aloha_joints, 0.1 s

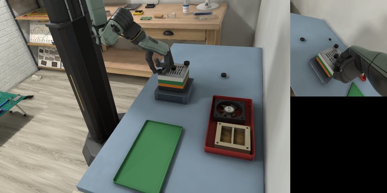R joints 32 -1 121 32 -99 -51, 471 -110 153, 0 -1 -100, 87 49 0, 19, tips 20 36 149, 31 75 150, 8 74 150, -13 48 80. Torso joints 757. Camera 876 -818 623, -46 66 -60, 86 50 -12
[0.562, -0.012, 2.111, 0.558, -1.724, -0.882, 0.17, 0.020, 0.036, 0.149, 0.031, 0.075, 0.150, 0.008, 0.074, 0.150, -0.013, 0.048, 0.080, 0.757]

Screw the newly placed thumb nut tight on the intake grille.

[0.575, 0.016, 2.081, 0.595, -1.774, -0.943, 0.01, 0.021, 0.050, 0.145, 0.030, 0.068, 0.148, 0.008, 0.068, 0.147, -0.013, 0.048, 0.077, 0.757]
